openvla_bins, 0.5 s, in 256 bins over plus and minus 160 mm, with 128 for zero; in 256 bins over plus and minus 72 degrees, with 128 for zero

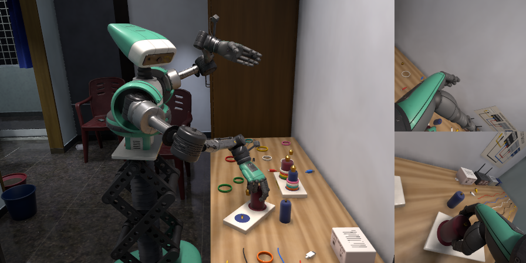R 238 252 1267, 5 94 33, 58 24 -78, 48, tips 13 16 124, 25 80 125, 6 78 125, -10 43 56, -22 42 51. L 201 -307 1253, 47 46 -75, -83 -5 -55, 96, tips 15 12 123, 21 -106 124, 4 -106 125, -13 -107 122, -28 -104 102. Base. Camera 742, -4 -94 -33

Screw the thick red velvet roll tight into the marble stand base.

129 128 128 129 146 134 87 129 128 128 128 128 128 128 128 128 128 128 128 128 128 128 128 128 128 128 128 128 255 128 128 128 128 128 128 128 128 128 128 128 128 128 128 128 128 128 128
